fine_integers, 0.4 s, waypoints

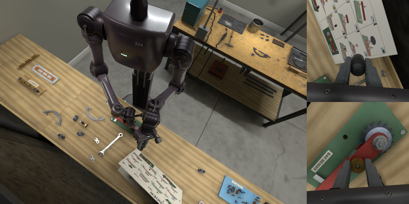R 329 53 879, 0 0 -100, 83 56 0, 26. L 490 187 1111, 52 0 -86, 61 -71 36, 23. Base. Camera 623 194 1967, -43 -3 -90, -30 95 11
32861,5254,87894,14713,27724,57,2598,49024,18663,111060,26316,10868,7334,2343,0,0,0

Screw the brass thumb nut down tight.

32876,5262,87945,25784,17989,47,1601,49071,18660,111052,26317,10867,7338,1494,-9,9,2
